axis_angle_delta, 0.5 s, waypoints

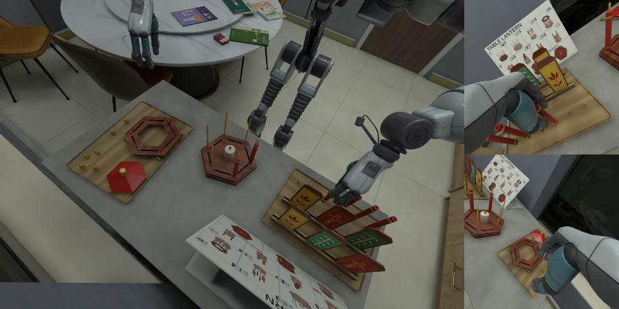R 564 -361 252, 0 0 -100, 91 42 0, 56, tips 21 20 153, 33 96 154, 9 96 154. L 530 395 102, 0 -1 -100, -100 -1 0, 20, tips 21 -37 153, 34 -76 155, 9 -79 154. Base. Camera 970 216 704, -48 -24 -85, -57 81 9

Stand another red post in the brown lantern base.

right position: 0.0 0.0 0.0; gripper: 5.6; thumb: 0.0 0.0 0.0; middle: 0.0 0.0 0.0
left position: -0.1 0.0 -2.9; rotation: 0.28 -0.96 -0.04 0.1; gripper: 0.3; thumb: 0.0 -0.8 0.0; index: 0.0 0.9 0.0; middle: 0.0 1.0 0.0
base: 0.0 0.0 0.0
